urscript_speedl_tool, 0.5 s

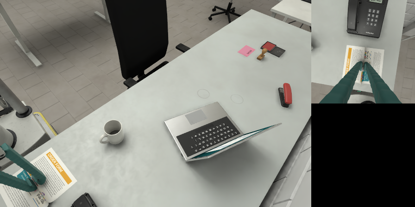R -445 759 185, 0 100 0, -67 0 -74, 5. Camera 1535, 3 79 61, 100 -4 0

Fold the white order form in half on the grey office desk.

speedl(in_tool([0.001, -0.001, -0.073, 0.00, 0.00, 0.00]), a=5)
rq_move(244)
